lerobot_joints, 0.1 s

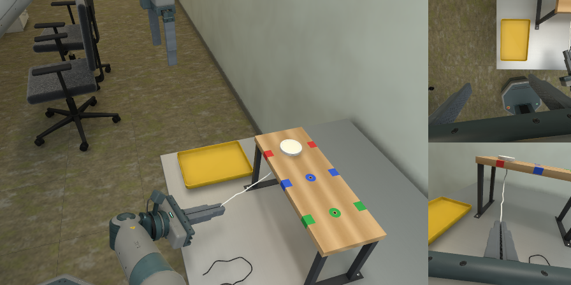R joints 86 35 -122 126 -7 -83 115, 670 -139 107, 93 10 -34, 10 -99 0, 1. L joints 125 28 -109 73 -61 98 -138, 669 215 417, 0 0 -100, 0 -100 0, 128. Torso joints 684. Camera 450 -596 807, 31 68 -67, 91 -42 -1
{"right_j1.pos": 85.7, "right_j2.pos": 35.3, "right_j3.pos": -122.4, "right_j4.pos": 125.9, "right_j5.pos": -6.6, "right_j6.pos": -82.9, "right_j7.pos": 114.6, "right_grip.pos": 1, "left_j1.pos": 125.2, "left_j2.pos": 28.2, "left_j3.pos": -109.1, "left_j4.pos": 73.1, "left_j5.pos": -60.6, "left_j6.pos": 97.8, "left_j7.pos": -138.2, "left_grip.pos": 100, "t1.pos": 683.7}

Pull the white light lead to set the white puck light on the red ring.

{"right_j1.pos": 85.7, "right_j2.pos": 35.2, "right_j3.pos": -122.4, "right_j4.pos": 125.9, "right_j5.pos": -6.5, "right_j6.pos": -82.9, "right_j7.pos": 114.6, "right_grip.pos": 18, "left_j1.pos": 125.2, "left_j2.pos": 28.2, "left_j3.pos": -109.1, "left_j4.pos": 73.1, "left_j5.pos": -60.5, "left_j6.pos": 97.8, "left_j7.pos": -138.2, "left_grip.pos": 100, "t1.pos": 683.7}
